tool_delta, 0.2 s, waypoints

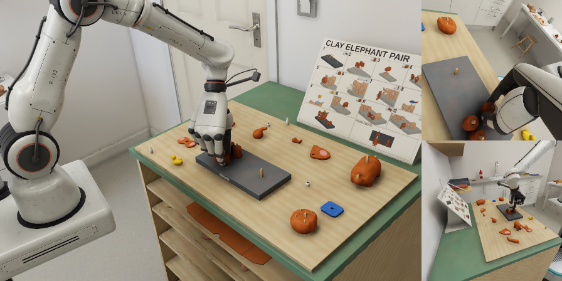R -35 666 1003, 7 99 12, -34 14 -93, 9, tips 22 45 176, 22 85 178, 10 64 90, -14 60 79, -31 59 72. Base. Camera 730, -6 52 85, 99 11 0

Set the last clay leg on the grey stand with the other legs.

R500499494501500500501t500499500i500501500m500500500r500500500l501500500 B500500500
